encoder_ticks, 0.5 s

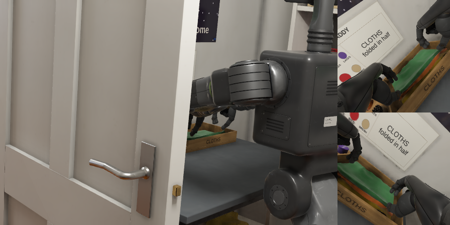R joints 39 29 -15 76 44 -50 -11, 664 -295 74, 35 10 -93, 90 25 37, 26, tips 15 26 124, 24 67 125, 6 68 125, -10 41 66, -21 39 60. L joints 74 -2 -90 65 16 -61 80, 631 -114 73, 36 -5 -93, -92 12 -37, 27, tips 15 -26 124, 24 -67 126, 6 -68 125, -10 -40 66, -21 -39 60. Torso joints 300. Base. Camera -890 1153 537, 78 -59 -20, -59 -80 8
2497,2378,1872,2918,2544,1480,1925,26,15,26,124,24,67,125,6,68,125,-10,41,66,-21,39,60,2893,2028,1022,2786,2226,1354,2960,27,15,-26,124,24,-67,126,6,-68,125,-10,-40,66,-21,-39,60,300,0,0,2048

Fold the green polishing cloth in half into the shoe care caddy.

2498,2406,1872,3014,2517,1363,2005,27,15,26,124,24,67,125,6,68,126,-10,41,65,-21,39,60,2929,2056,1038,2886,2305,1263,2940,27,15,-26,124,24,-67,125,6,-68,125,-10,-40,66,-21,-39,60,300,0,0,2048
